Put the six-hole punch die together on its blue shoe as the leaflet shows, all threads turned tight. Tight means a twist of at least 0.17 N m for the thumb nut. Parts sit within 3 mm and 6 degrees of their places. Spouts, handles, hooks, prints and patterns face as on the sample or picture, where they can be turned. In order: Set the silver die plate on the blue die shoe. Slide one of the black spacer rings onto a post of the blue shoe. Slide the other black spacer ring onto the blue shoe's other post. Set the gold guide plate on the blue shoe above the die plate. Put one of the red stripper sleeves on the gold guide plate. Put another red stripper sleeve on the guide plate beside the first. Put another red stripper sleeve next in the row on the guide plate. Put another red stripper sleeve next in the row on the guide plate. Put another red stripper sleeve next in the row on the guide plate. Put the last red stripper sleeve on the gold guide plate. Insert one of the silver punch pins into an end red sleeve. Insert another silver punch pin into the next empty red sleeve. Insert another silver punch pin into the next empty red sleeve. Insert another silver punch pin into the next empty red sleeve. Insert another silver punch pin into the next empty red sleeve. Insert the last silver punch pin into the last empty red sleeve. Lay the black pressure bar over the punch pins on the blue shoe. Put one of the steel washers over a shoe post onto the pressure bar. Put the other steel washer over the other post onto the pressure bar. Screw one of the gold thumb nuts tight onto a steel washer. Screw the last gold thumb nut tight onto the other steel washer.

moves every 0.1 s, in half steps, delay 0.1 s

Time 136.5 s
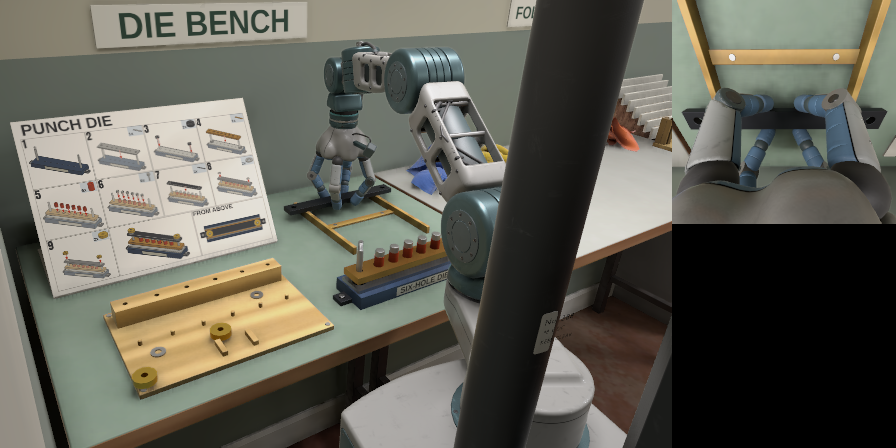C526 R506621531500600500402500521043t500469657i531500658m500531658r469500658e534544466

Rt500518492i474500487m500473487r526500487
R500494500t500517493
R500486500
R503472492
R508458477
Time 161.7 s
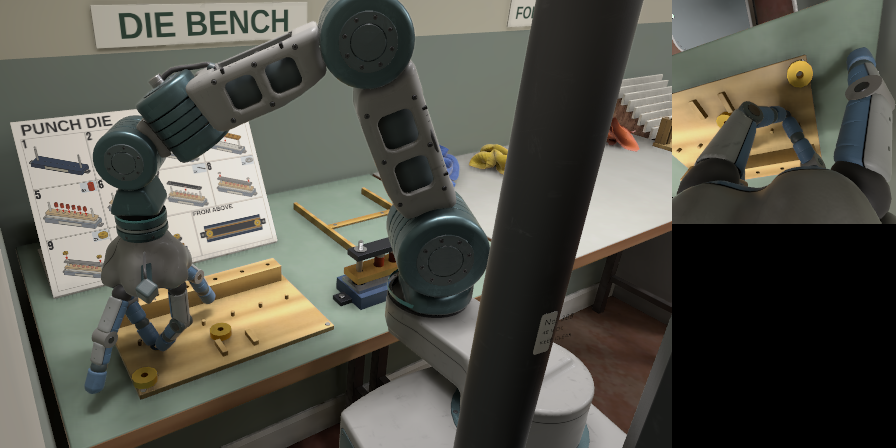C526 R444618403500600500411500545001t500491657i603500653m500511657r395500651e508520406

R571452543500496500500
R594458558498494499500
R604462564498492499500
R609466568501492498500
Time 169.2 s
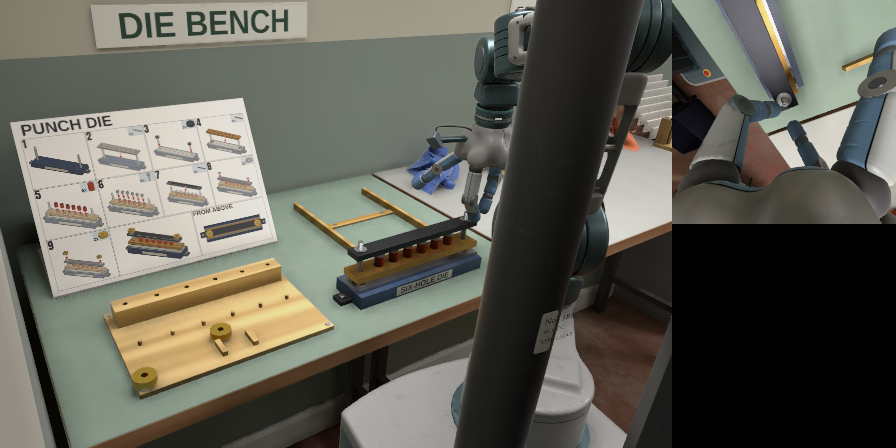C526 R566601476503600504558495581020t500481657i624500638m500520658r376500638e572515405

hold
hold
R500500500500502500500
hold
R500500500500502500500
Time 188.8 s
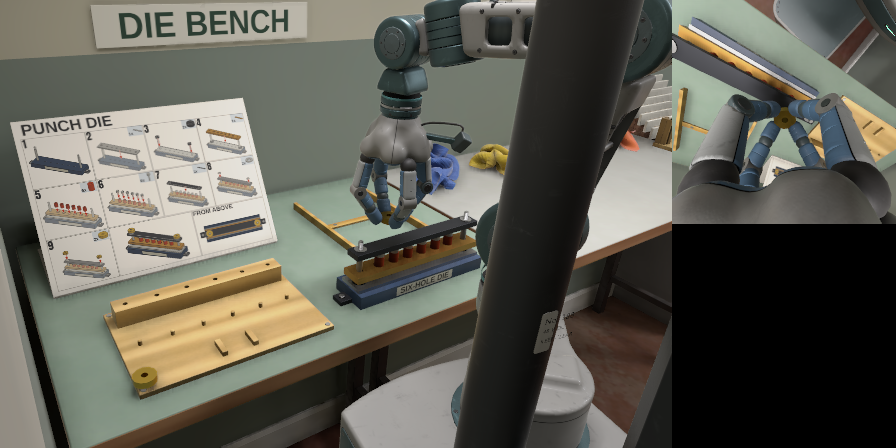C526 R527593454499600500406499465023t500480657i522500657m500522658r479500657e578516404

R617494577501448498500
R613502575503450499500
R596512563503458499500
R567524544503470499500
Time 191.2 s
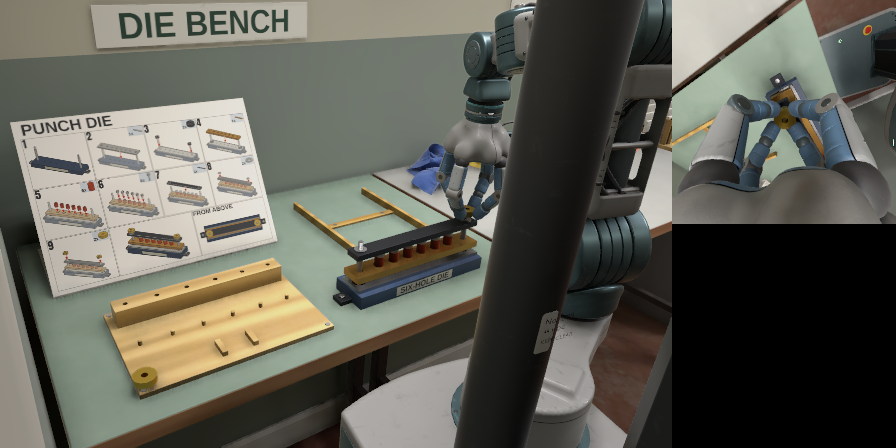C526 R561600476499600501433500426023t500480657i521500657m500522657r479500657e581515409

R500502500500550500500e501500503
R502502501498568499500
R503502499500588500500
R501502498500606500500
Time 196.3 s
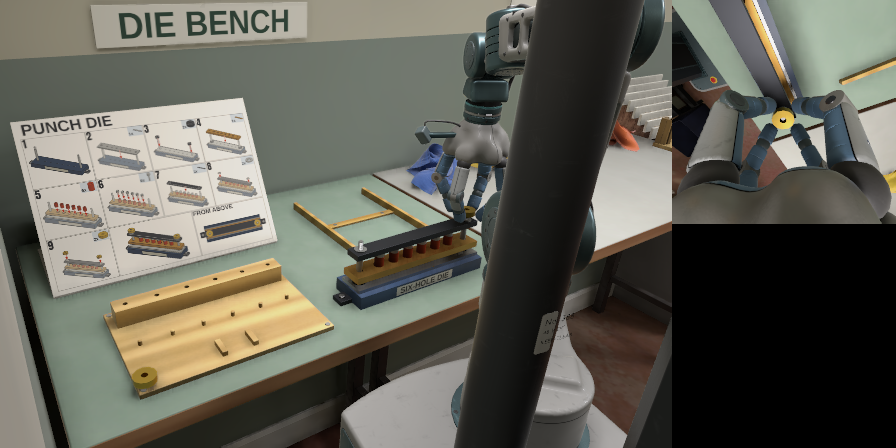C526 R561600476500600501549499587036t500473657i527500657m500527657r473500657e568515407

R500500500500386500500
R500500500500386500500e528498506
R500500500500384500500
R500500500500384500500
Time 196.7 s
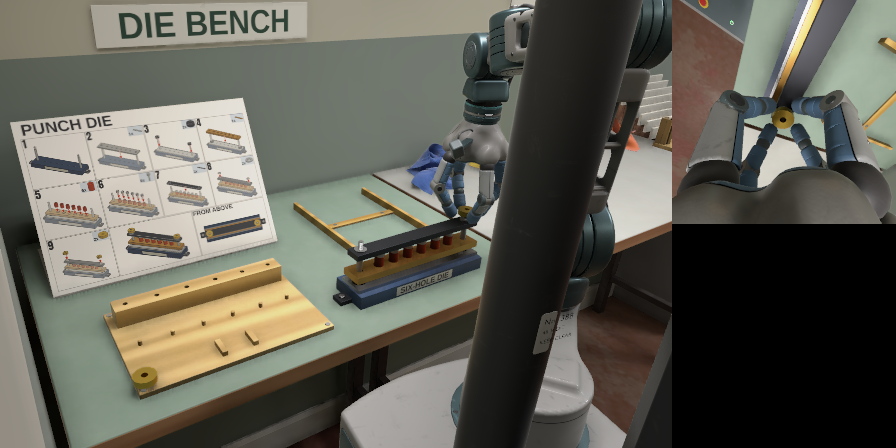C526 R561600476500600501469499595036t500473657i527500657m500527657r473500657e573515408

R498498499500386500500
R498498499501386498500
R501500498501386498500
R500500500500384500500
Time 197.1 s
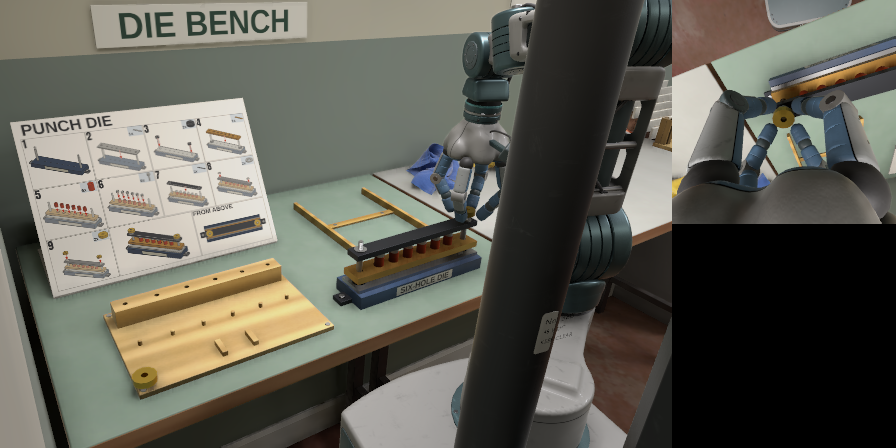C526 R560600476500600501409500541036t500473657i527500657m500527657r473500657e577515408

R502500501500384500500
R502500501500386500500
R500500500500386500500
R498500499500384500500
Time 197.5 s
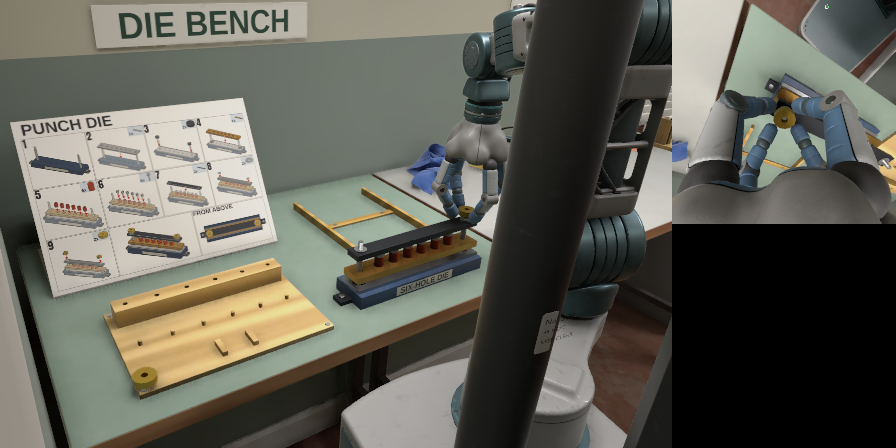C526 R561600476500600500408500460036t500473657i527500657m500527657r473500657e580515409

R500500500501384498500
R500498500503396499500
R500498500502426501500
R501500498500456500500
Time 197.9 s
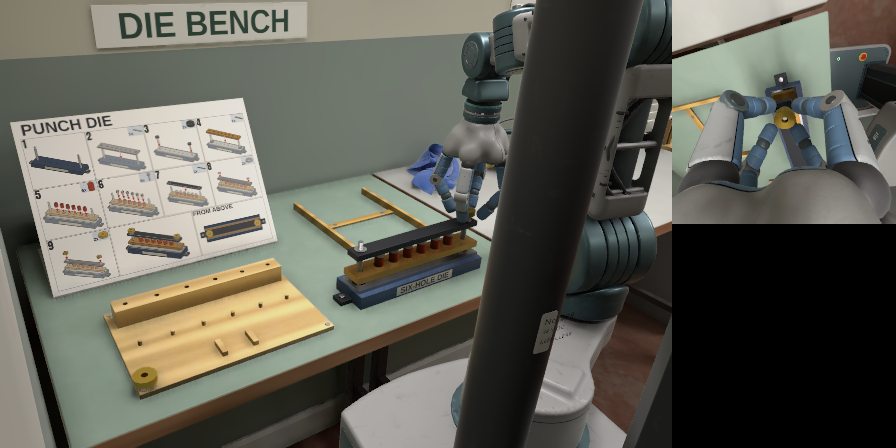C526 R561600476500600501463501407036t500473657i527500657m500527657r473500657e582515410

R500502500500480500500
hold
hold
R500500500500508500500t500503500i497500500m500497500r503500500
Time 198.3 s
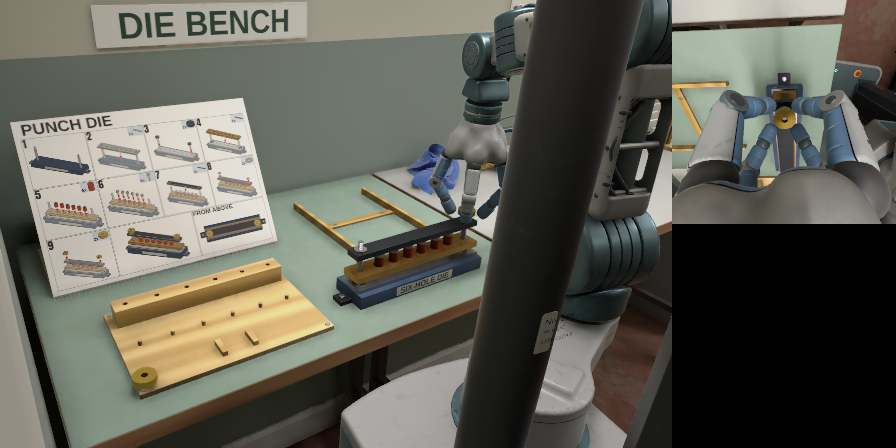C526 R561600476500600501476501403036t500473657i527500657m500527657r473500657e582515410

R500500500500514500500t500505500i496500500m500496500r505500500
R500498500500522500500i496500500m500496500
R500498500500532500500t500505500i496500500m500496500r505500500
R500500500500548500500t500505500i495500500m500496500r505500500
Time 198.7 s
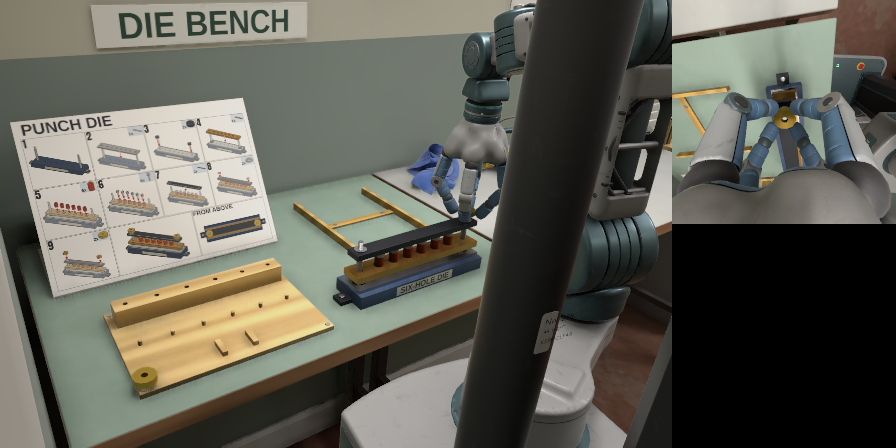C526 R561600476500600501464501407028t500477657i524500657m500524657r477500657e582515410

R500500500500566500500t500501500i499500500m500499500r501500500
R500500500500588500500t500504497i493500496m500492496r507500496
R500502500499606502500t500509495i486500493m500485493r514500493e497500501
R500502500499614502500t500512494i482500491m500482491r518500491
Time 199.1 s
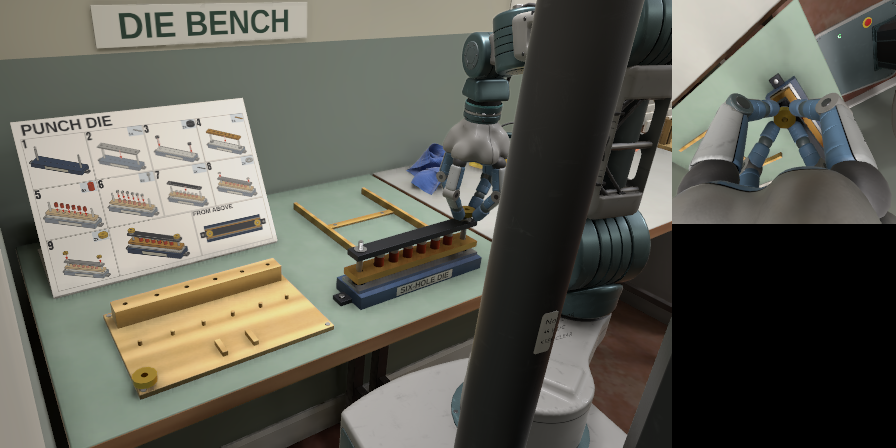C526 R561600476500600501421501438025t500479657i522500657m500522657r479500657e581515409

R500500500499614502500
R498500499498614499500t500510495
R498500499498616499500
R498500499500616500500
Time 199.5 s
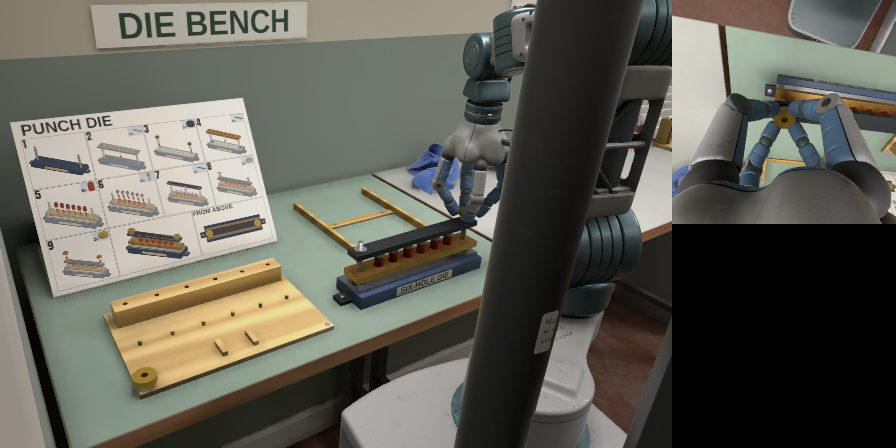C526 R561600476500600500401500516023t500479657i522500657m500521657r480500657e579515409

R498498499500614500500
R498500499500614500500
R498500499499616502500
R497498501499616502500
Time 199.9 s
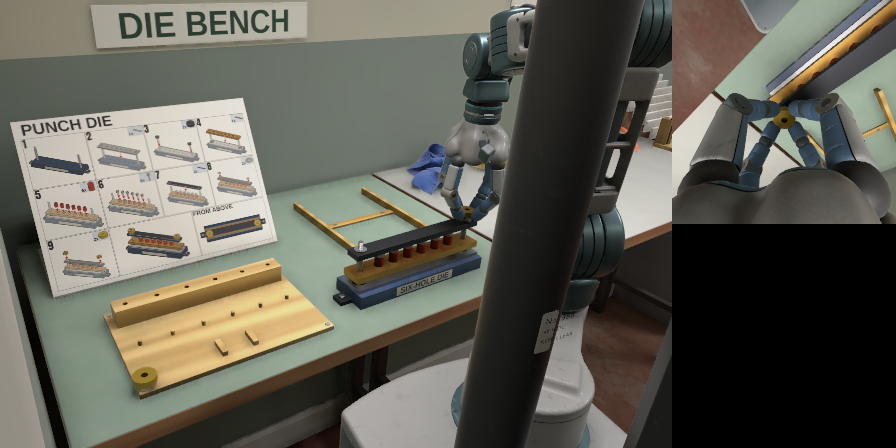C526 R561600476500600500446500584023t500479656i522500657m500521657r480500657e576515408

R499500502500614500500
R497500501500614500500e484502496
R497498501500616500500
R499500502500616500500
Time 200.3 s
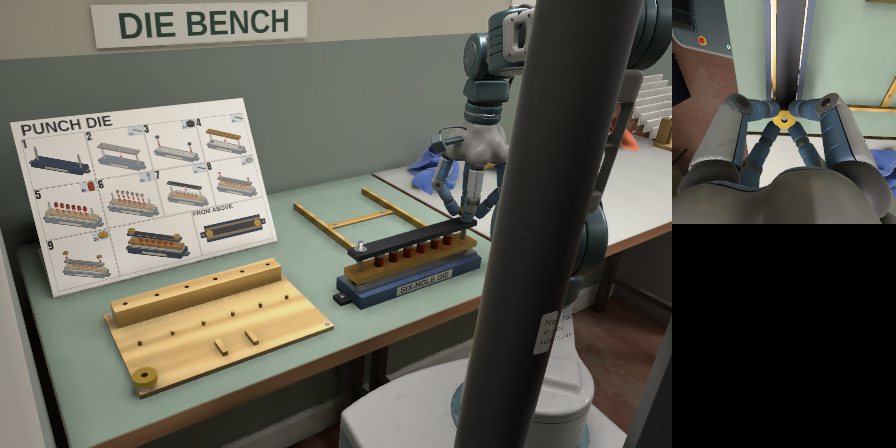C526 R561600476500600500526500597023t500479656i522500657m500521657r480500657e572515407

R499500502500616500500
R499500502502614501500
R499500502502614501500
R499498502500616500500
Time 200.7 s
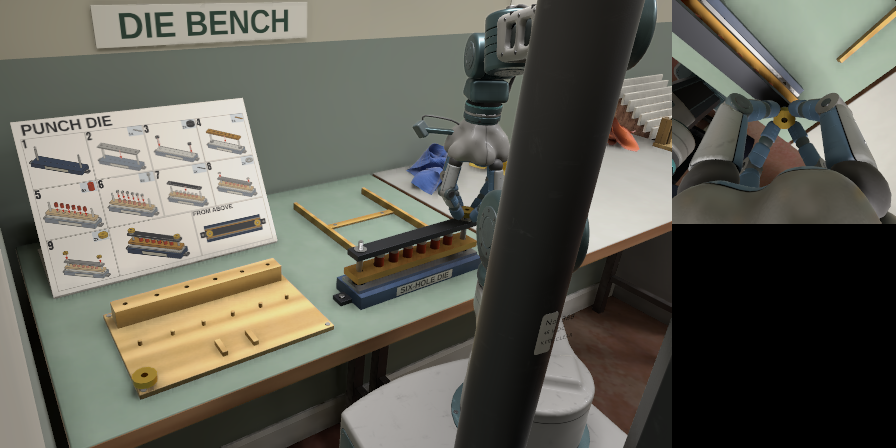C526 R561601476500600500589500546023t500479656i522500657m500521657r480500657e566515406

R499500502500616500500e476500502
R499500502500616500500
R499498502502616501500
R499500502500616500500
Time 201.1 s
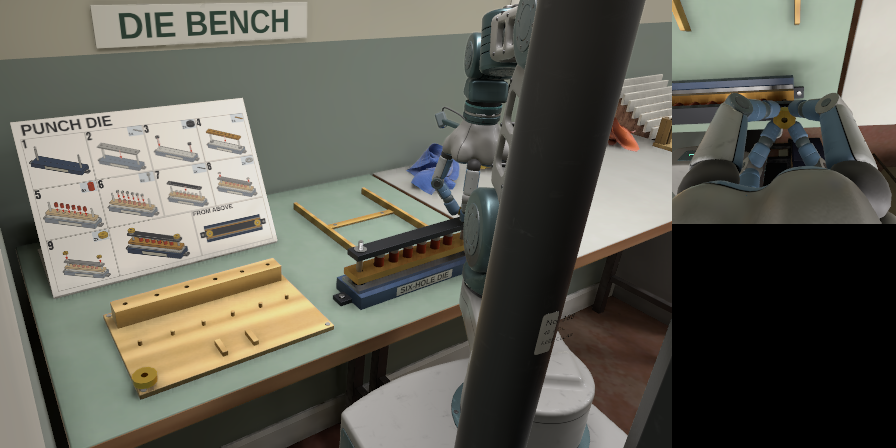C526 R560601476500600500594500465023t500479656i522500657m500521657r480500657e560515406

R502500501500608500500
R502500501500582500500
R500498500500552500500
R500498500500524500500
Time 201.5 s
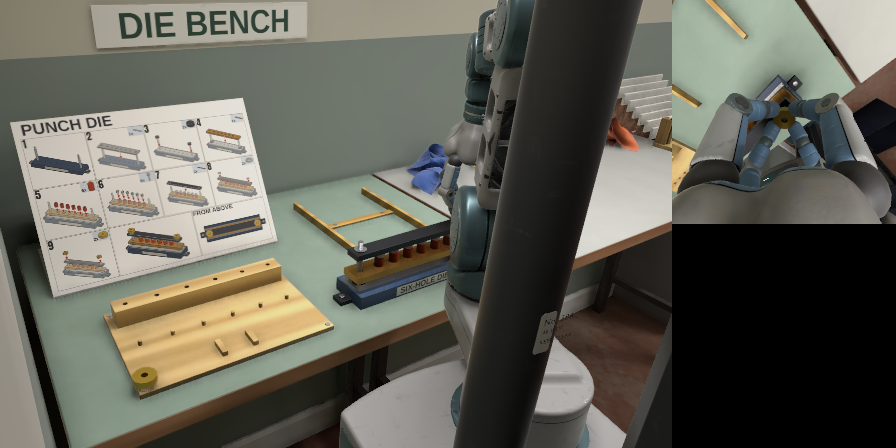C526 R560601476500600500551500414023t500479656i522500657m500521657r480500657e554515407

hold
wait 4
R502498501
hold
hold
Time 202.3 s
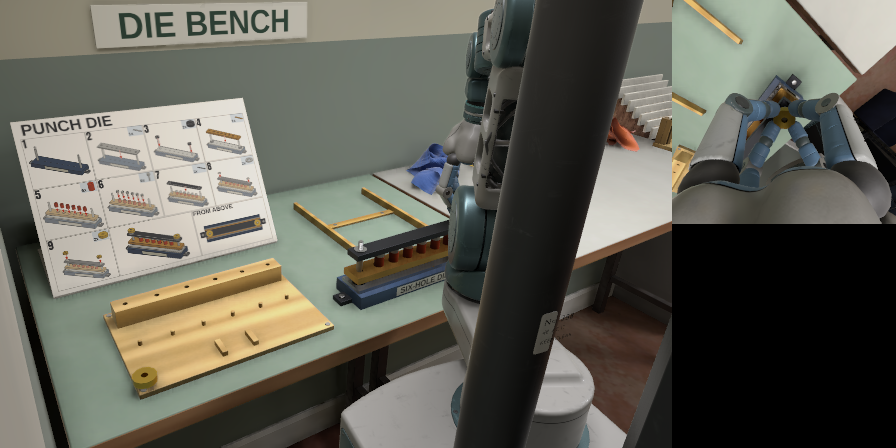C526 R560601476500600500545500411023t500479656i522500657m500521657r480500657e553515407

R502498501500494500500t500505498i491500496m500491496r509500496
R502498501500488500500t500499500i501500500m500499500r501500500
R502498501500478500500t500498500i502500500m500502500r498500500
R500498500503468499500t500496500i504500500m500504500r496500500
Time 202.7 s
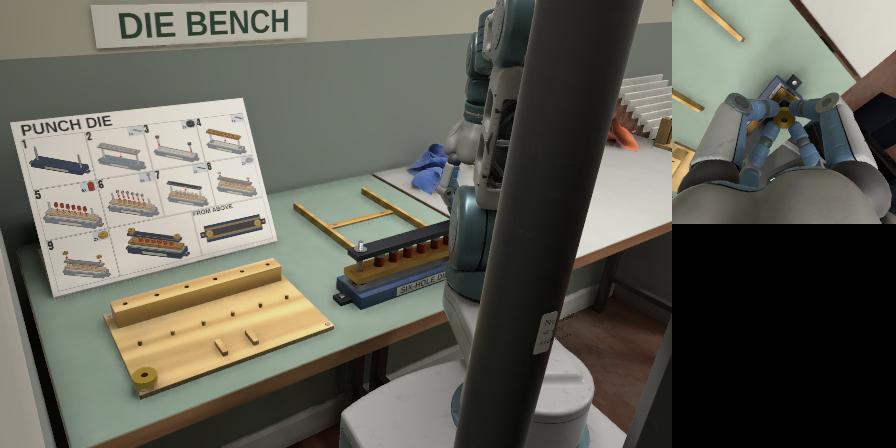C526 R561600476500600500550500414026t500478657i523500657m500523657r478500658e554515407

R500498500503452499500e518500496
R500500500500434500500i502500500
R502500501498412499500t500499500i501500500r498500500
R500500500500396500500t500499500i501500500m500501500r498500500
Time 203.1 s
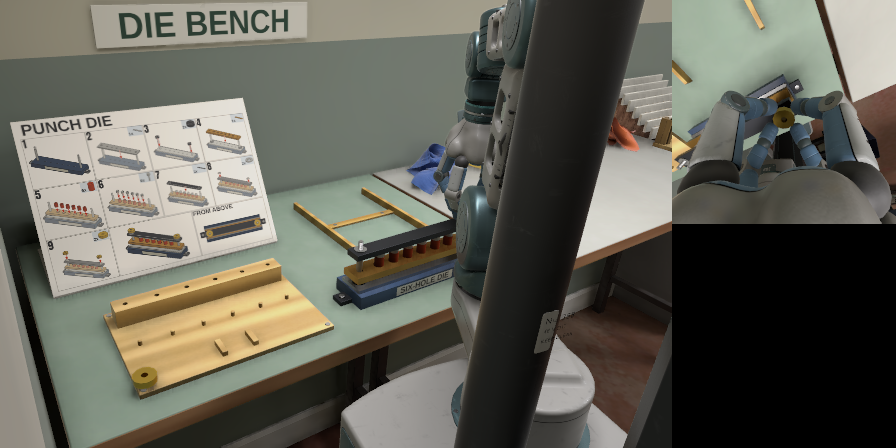C526 R561600476500600500580500440033t500475657i526500657m500526657r475500657e557515406

R498500499500388500500
R501500498500384500500m500501500
R500500500500384500500t500499500e535500502
R500500500500384500500
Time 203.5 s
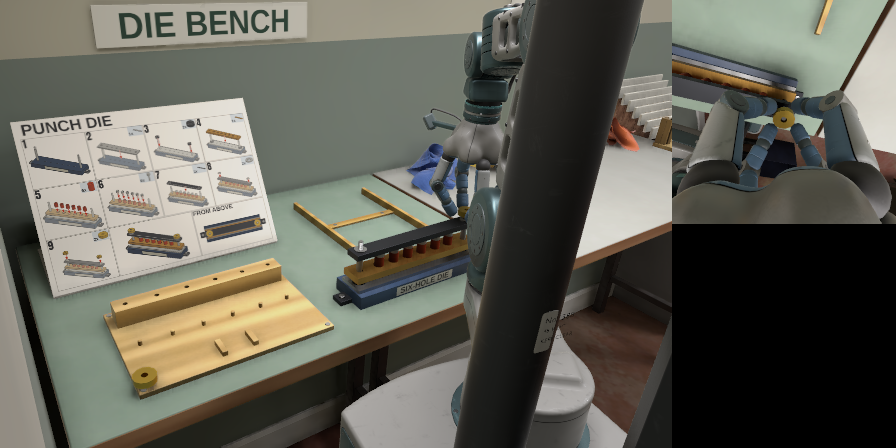C526 R561600476500600500599500517034t500474657i527500657m500527657r473500657e562515406

R502500501500386500500t500499501i501500500
R500500500500386500500
R500500500500386500500
R500500500500384500500
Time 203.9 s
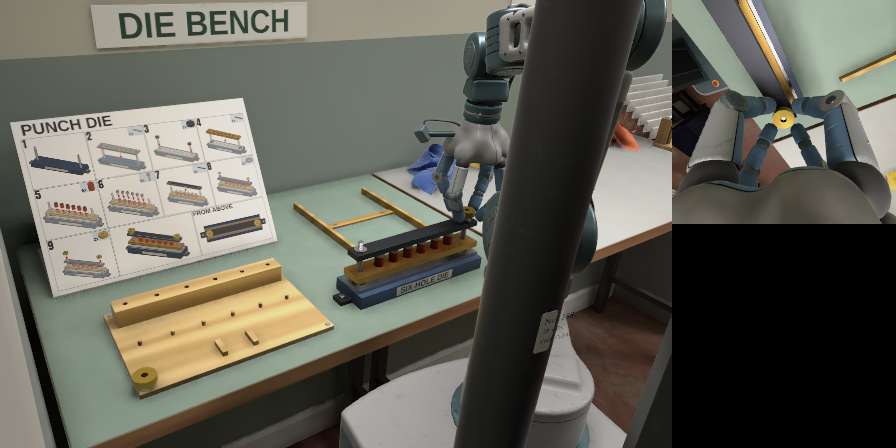C526 R561600476500600501554499584036t500473658i527500657m500527657r473500657e569515407

R500500500500384500500
R500500500500386500500
R500500500500386500500
R500500500500384500500
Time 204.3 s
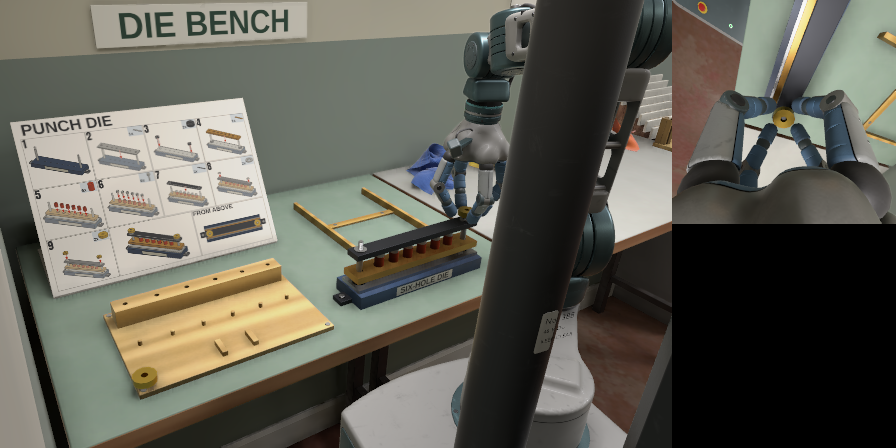C526 R561600476500600501474499596036t500473658i528500657m500527657r473500657e573515407

R500500500501384498500
R500500500501386498500
R500500500500386500500
R500500500500384500500
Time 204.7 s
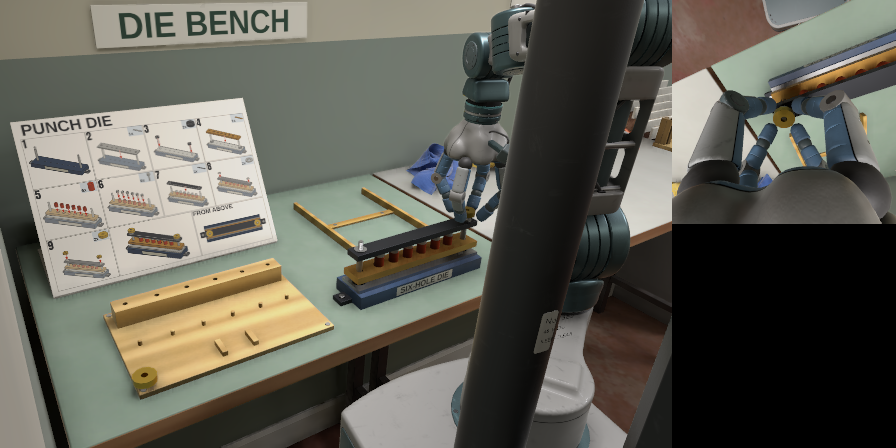C526 R561600476500600500411500545036t500473658i528500657m500527657r473500657e577515408

R500500500500384500500
R498498499501386498500
R500500500501386498500
R500500500500384500500
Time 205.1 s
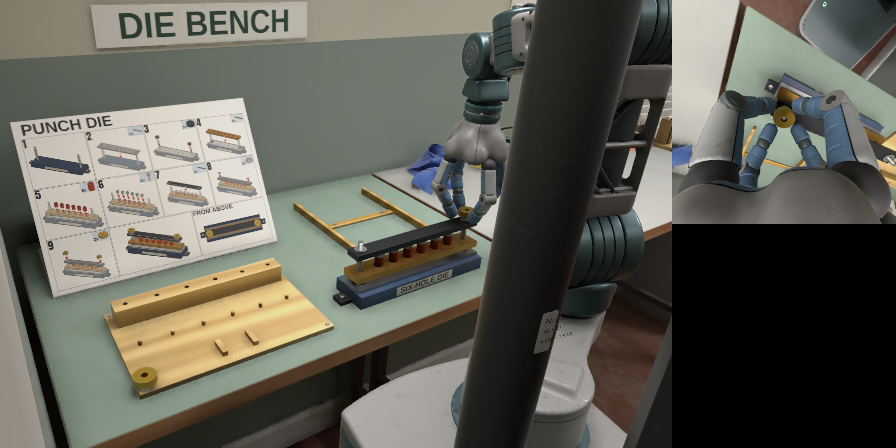C526 R560600476500600500407500464036t500473658i528500657m500527657r473500657e579514409

R500500500500384500500
R500500500500390500500
R500500500500418500500
R500500500500452500500
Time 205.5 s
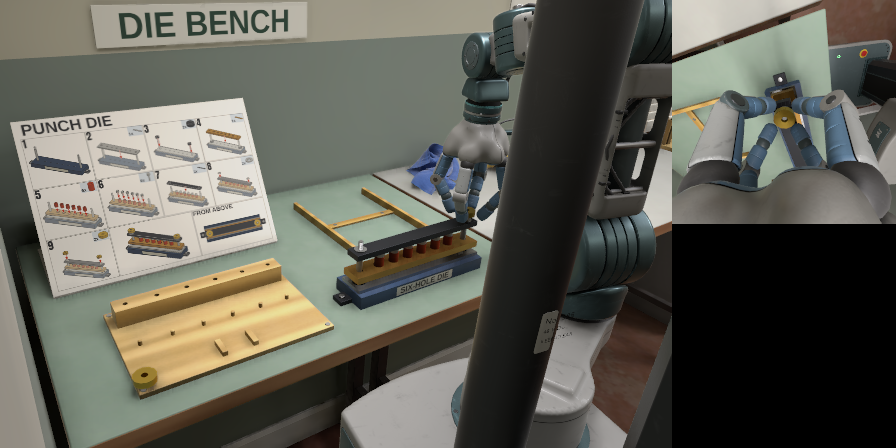C526 R561600476500600500460500408036t500473658i528500657m500527657r473500657e581515410

R500500500500478500500
hold
hold
hold
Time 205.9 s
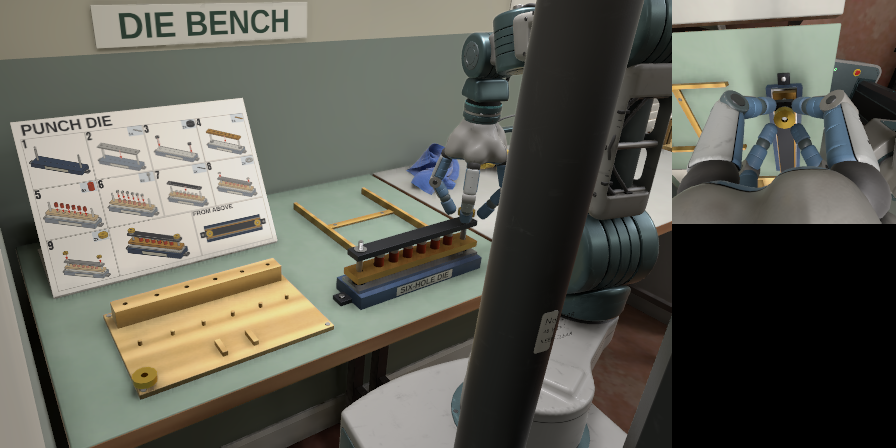C526 R561600476500600500475500403036t500473658i528500657m500527657r473500657e582515410

hold
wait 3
R500500500500506500500t500506500i496500500m500495500r505500500
R500500500500514500500
R500500500500522500500t500506499i496500500m500495500r505500500
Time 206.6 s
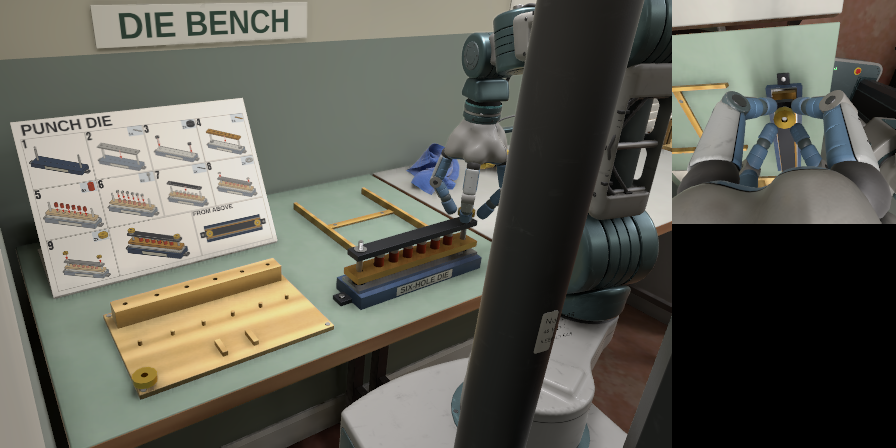C526 R561600476500600500472500404030t500476658i526500657m500525657r475500657e582515410

R500500500500532500500t500506500i496500500m500498500r505500500
R500500500500548500500t500501500i496500500m500501500r501500500
R500502500500566500500t500502499i498500499m500496499r504500499e503502499
R500502500500588500500t500507496i491500496m500488495r511500495
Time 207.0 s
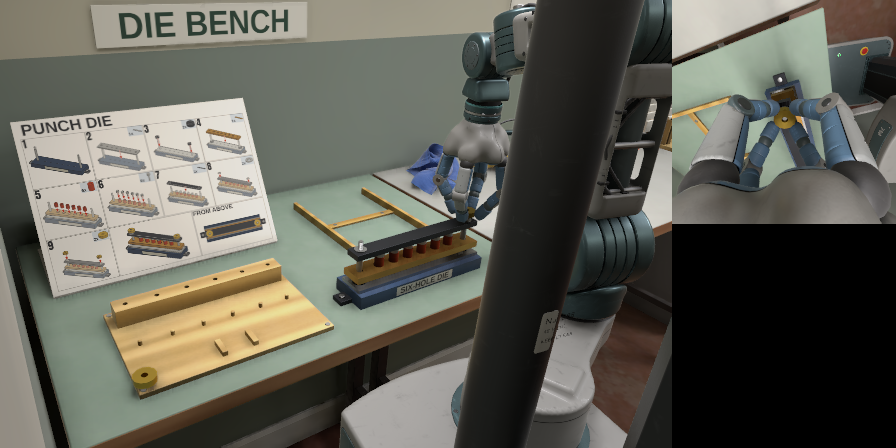C526 R561600476500600500446500416027t500478658i523500658m500524658r478500658e581515410

R500500500500604500500t500512494i485500492m500482491r517500491
R498500499500614500500t500513494i483500491m500480490r519500490
R498500499500616500500t500512494m500481491r518500491
R498500499500614500500m500482491
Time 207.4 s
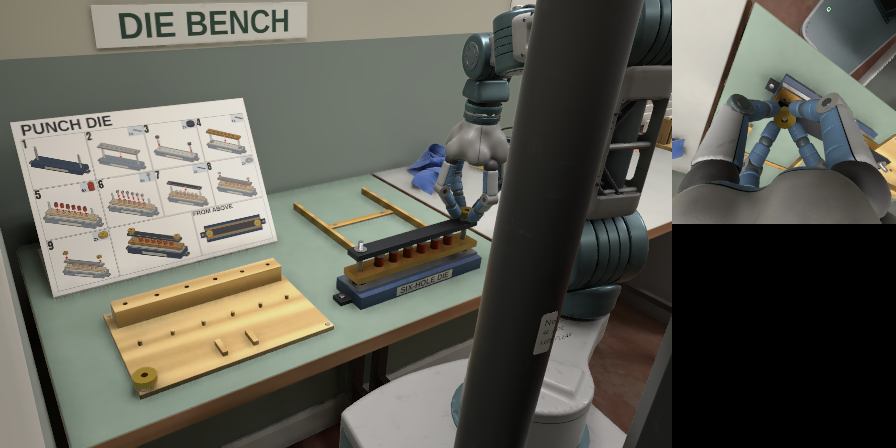C526 R561601476500600500403500476023t500480657i522500657m500522657r480500657e580515409

R498500499500614500500i484500492
R498500499499616502500
R498500499499616502500
R497500501500614500500
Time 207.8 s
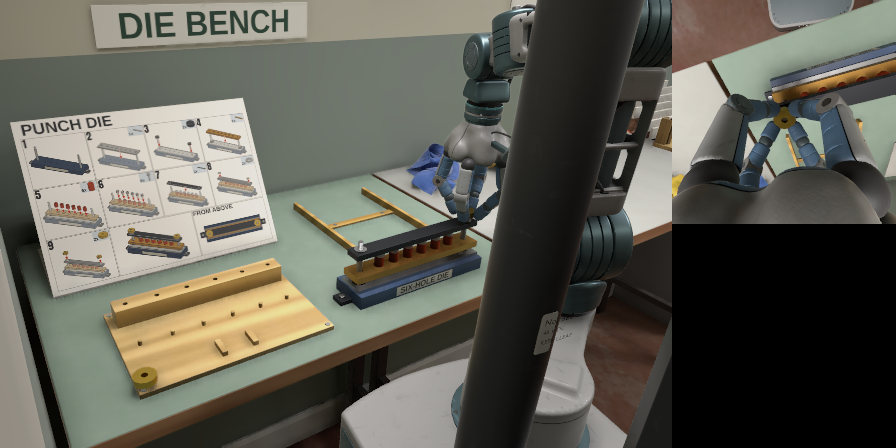C526 R561601476500600500417499556023t500480657i522500657m500522657r479500657e577515408

R497500501500614500500e487500500
R497500501500616500500
R497500501499616502500
R497500501500614500500
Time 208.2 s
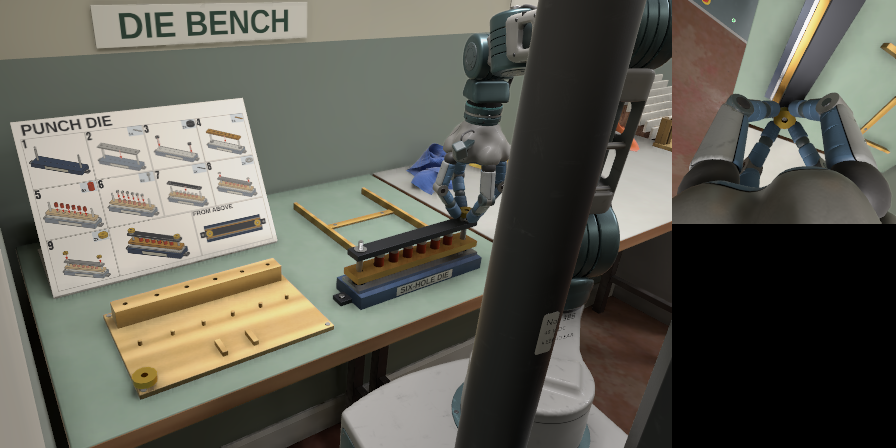C526 R561601476500600500486500599023t500480657i522500657m500522657r479500657e574515408

R499500502500614500500
R499500502500616500500
R499500502502616501500
R499500502502614501500
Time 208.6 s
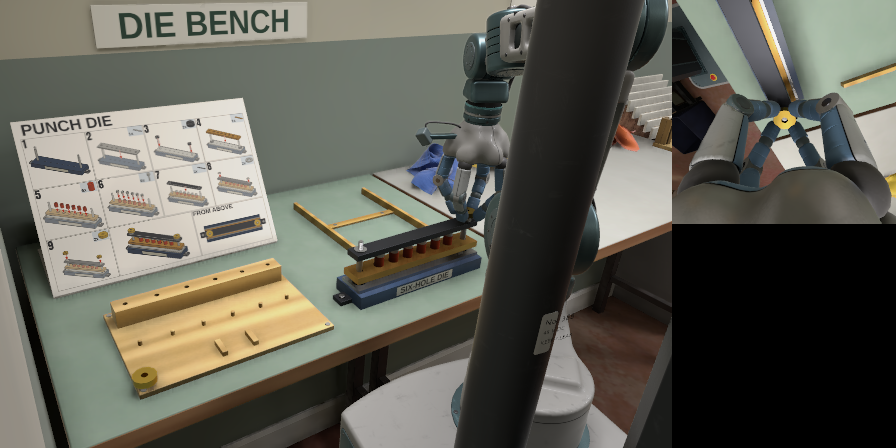C526 R561601476500600500564500577023t500480657i522500657m500522657r479500657e569515407

R499500502500614500500e477500498
R499500502500616500500
R501500503500616500500
R501500503500616500500
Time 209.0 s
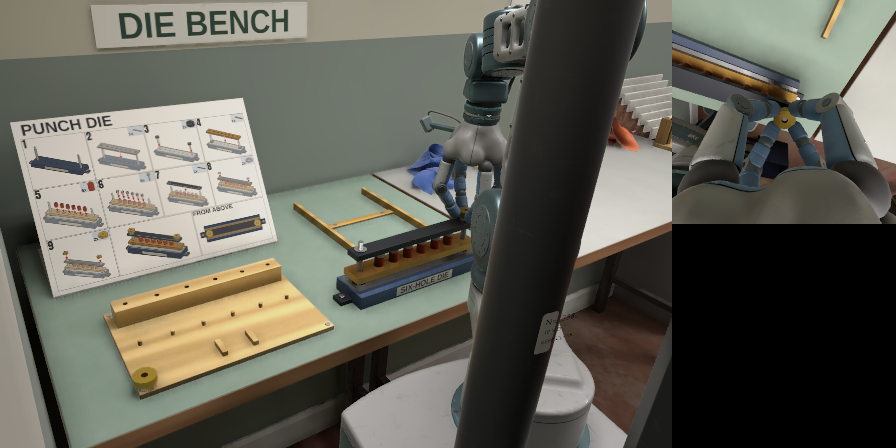C526 R560601476500600500600500505023t500480657i522500657m500522657r479500657e564515406

R501500503500616500500
R501500503502616501500
R500500500502610501500e477500498
R500500500500582500500
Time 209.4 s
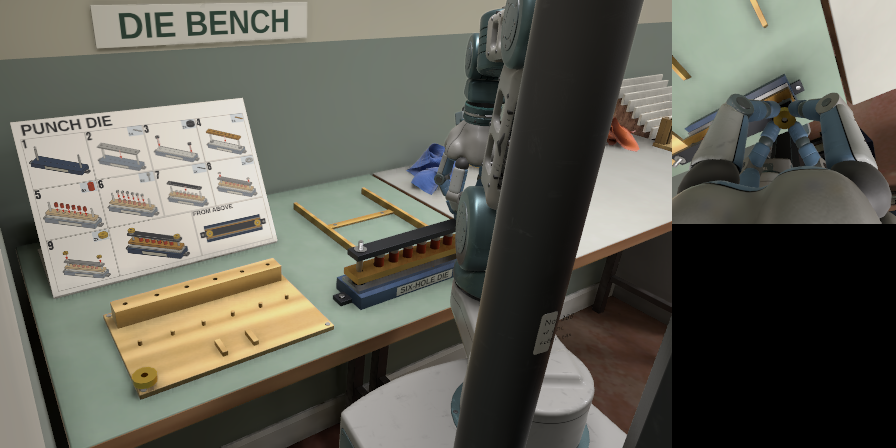C526 R560601476499600500571501429023t500480657i522500657m500522657r479500657e557515407

R502500501500548500500
R500498500500522500500
Rt500510496i487500494m500485493r515500493
Rt500508496i489500495m500487494r512500494
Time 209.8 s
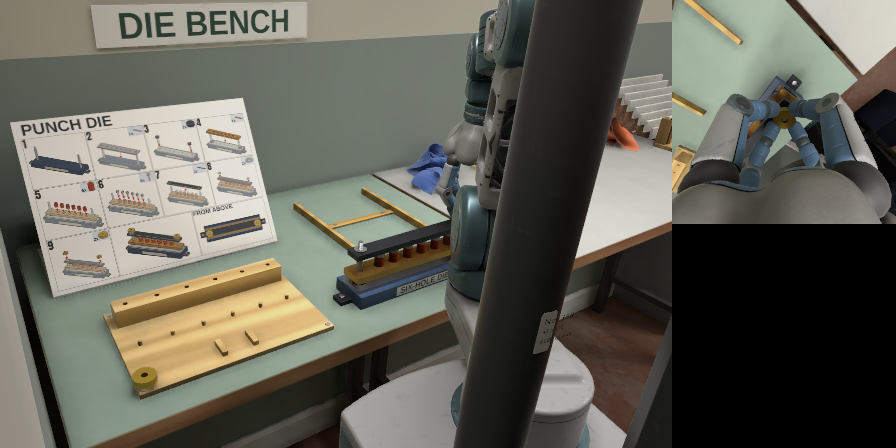C526 R560601476499600500545501410023t500480657i522500657m500522657r479500657e555515407

hold
hold
R500500500501494498500t500504498i494500497m500494497r507500497
R500500500501486498500t500500501i500500501m500499500r501500500
R502500501500478500500t500498500i502500500m500502500r498500500
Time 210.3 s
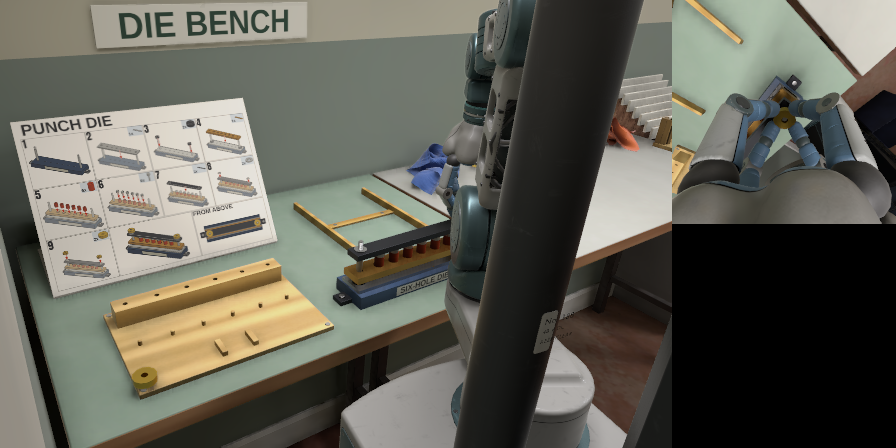C526 R560601476500600501547500412025t500479657i522500657m500523657r479500657e555515407

R502500501500468500500t500496500i504500500m500504500r496500500
R500500500500452500500t500496499i504500499r496500499
R500500500500434500500t500497500i501500500
R500500500500412500500t500498500i501500500r498500500
